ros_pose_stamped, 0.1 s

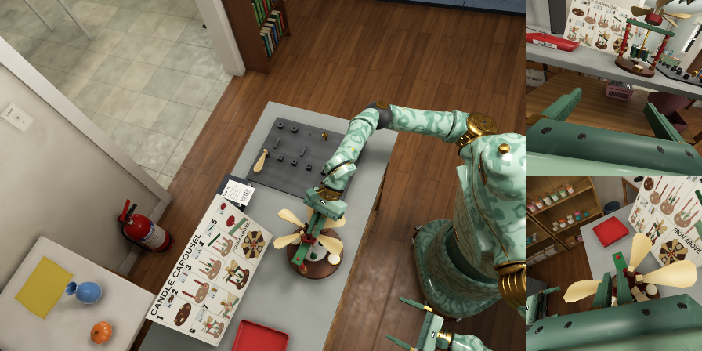R 655 63 243, 45 63 -64, 79 -61 -6, 10. L 432 289 17, 87 -47 -17, -47 -88 3, 110. Base. Camera 598 398 1263, 18 -46 -87, -98 1 -20
right_pose: {position: {x: 0.6551, y: 0.0627, z: 0.2430}, orientation: {x: -0.818, y: -0.386, z: -0.371, w: 0.209}}
right_gripper: {position: 0.0099}
left_pose: {position: {x: 0.4322, y: 0.2886, z: 0.0170}, orientation: {x: 0.743, y: -0.176, z: 0.622, w: 0.171}}
left_gripper: {position: 0.1100}
base: {forward: 0.0000, left: 0.0000, turn_left: 0.000}

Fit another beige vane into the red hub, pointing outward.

right_pose: {position: {x: 0.6544, y: 0.0605, z: 0.2423}, orientation: {x: -0.789, y: -0.438, z: -0.362, w: 0.234}}
right_gripper: {position: 0.0000}
left_pose: {position: {x: 0.4322, y: 0.2887, z: 0.0169}, orientation: {x: 0.743, y: -0.176, z: 0.622, w: 0.171}}
